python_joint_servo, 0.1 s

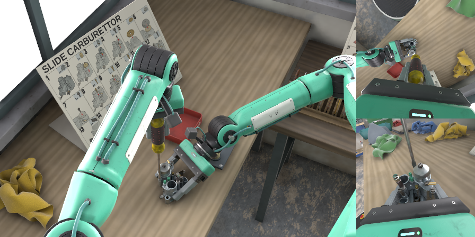R joints 73 52 -92 113 -80 20 -28, 561 -60 20, 26 85 -46, 96 -30 -1, 75. L joints 106 10 -80 82 102 -103 -144, 575 -44 257, 3 -1 -100, 62 78 1, 31. Torso joints 504. Base. Camera 139 433 1053, 40 -51 -76, -79 -61 -1
right.servo_j([1.271, 0.901, -1.597, 1.978, -1.400, 0.357, -0.497])
right.gripper.move(0.075)
left.servo_j([1.842, 0.175, -1.404, 1.433, 1.782, -1.793, -2.508])
left.gripper.move(0.031)
torso.move(0.504)
base.move(0.000, 0.000, 0.000)

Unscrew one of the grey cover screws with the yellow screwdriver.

right.servo_j([1.274, 0.901, -1.600, 1.980, -1.409, 0.356, -0.491])
right.gripper.move(0.065)
left.servo_j([1.838, 0.175, -1.401, 1.432, 1.786, -1.790, -2.506])
left.gripper.move(0.000)
